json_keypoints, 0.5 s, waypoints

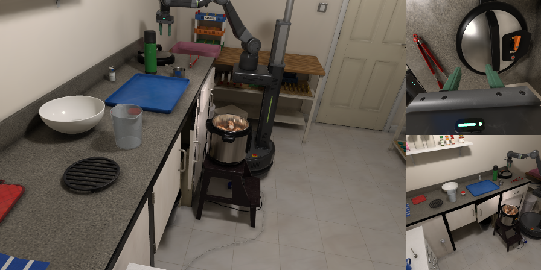R 671 209 1181, -1 -3 -100, 98 -19 -1, 52. Base. Camera 205 2341 1640, 6 -86 -50, -99 -11 6
{"arm": {"points": [672.6, 213.5, 1300.6, 635.7, 216.1, 1180.9, 706.6, 202.6, 1180.5]}, "base": [0.0, 0.0, 0.000]}

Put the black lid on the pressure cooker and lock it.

{"arm": {"points": [734.2, 198.9, 1313.4, 698.2, 201.4, 1193.4, 770.1, 195.2, 1193.4]}, "base": [-0.3, 0.0, 0.000]}
